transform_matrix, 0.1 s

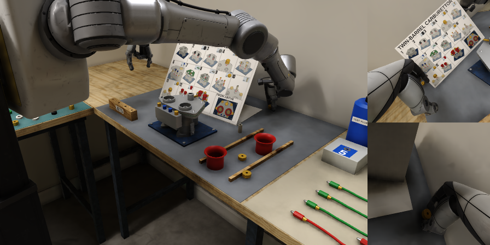R 856 -277 18, 13 -5 -99, 74 67 7, 20, tips 14 26 134, 16 77 135, 7 47 80, -11 43 71. L 547 163 182, 0 0 -100, -96 27 0, 36, tips 13 -15 134, 16 -87 135, 7 -47 80, -11 -43 71. Base. Camera -285 -764 537, 68 58 -45, 64 -77 -2
right matrix: -0.656 0.742 0.135 0.856 0.744 0.666 -0.047 -0.277 -0.124 0.070 -0.990 0.018; gripper: 0.020; thumb: 0.014 0.026 0.134; index: 0.016 0.077 0.135; middle: 0.007 0.047 0.080; ring: -0.011 0.043 0.071
left matrix: -0.274 -0.962 -0.003 0.547 -0.962 0.274 0.000 0.163 0.001 0.003 -1.000 0.182; gripper: 0.036; thumb: 0.013 -0.015 0.134; index: 0.016 -0.087 0.135; middle: 0.007 -0.047 0.080; ring: -0.011 -0.043 0.071
base: 0.000 0.000 0.000

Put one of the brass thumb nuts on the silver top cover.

right matrix: -0.657 0.742 0.134 0.856 0.744 0.667 -0.046 -0.277 -0.124 0.069 -0.990 0.016; gripper: 0.003; thumb: 0.015 0.031 0.134; index: 0.016 0.073 0.135
left gripper: 0.037; thumb: 0.013 -0.014 0.134
